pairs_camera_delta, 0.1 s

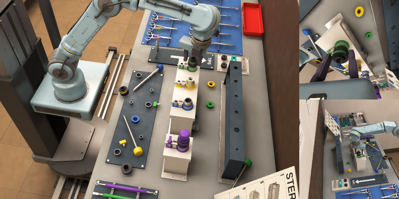R 183 -142 1094, 1 65 76, 88 36 -32, 45. Base. Camera 917, 0 -63 -77

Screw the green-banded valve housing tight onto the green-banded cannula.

position x=+2 y=-7 z=+6 rotation rx=+0.1 ry=-15.9 rz=-19.5 | base forward=+0 left=+0 turn_left=+0.0
